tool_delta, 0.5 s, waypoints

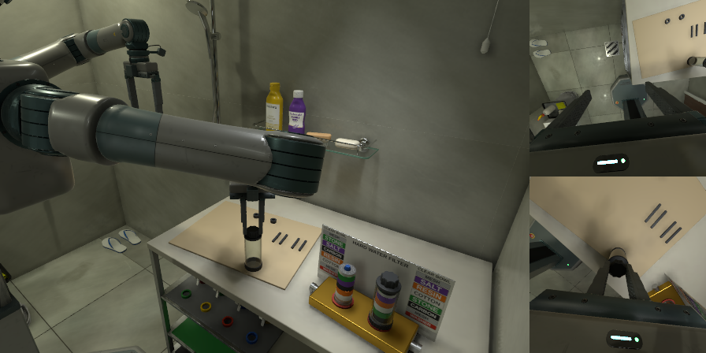R -33 530 780, 0 100 0, 100 0 5, 37. L -420 233 1082, 0 100 0, 82 0 -57, 128. Base. Camera 678, 0 41 91, 100 -1 0

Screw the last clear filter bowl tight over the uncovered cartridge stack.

R481524425500500473490 L500500500500500500500 B500500500
